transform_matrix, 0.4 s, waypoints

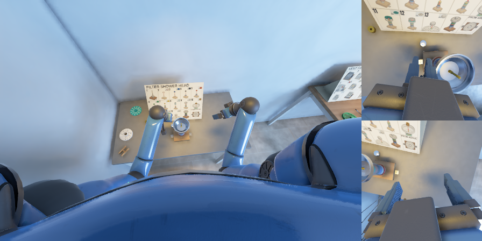R 457 -299 275, 41 15 -90, 34 -94 0, 94. L 496 33 202, 34 -13 -93, -21 -98 6, 16. Base. Camera 95 -8 905, 48 -6 -88, -12 -99 0
right matrix: 0.844 0.342 0.412 0.457 0.308 -0.940 0.149 -0.299 0.439 0.001 -0.899 0.275; gripper: 0.094
left matrix: 0.916 -0.207 0.343 0.496 -0.170 -0.976 -0.133 0.033 0.363 0.064 -0.930 0.202; gripper: 0.016
base: 0.000 0.000 0.000

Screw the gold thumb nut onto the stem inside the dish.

right matrix: 0.844 0.342 0.412 0.457 0.308 -0.940 0.149 -0.299 0.438 0.001 -0.899 0.274
left matrix: 0.899 0.328 0.290 0.532 0.352 -0.935 -0.032 0.079 0.261 0.130 -0.957 0.182; gripper: 0.047
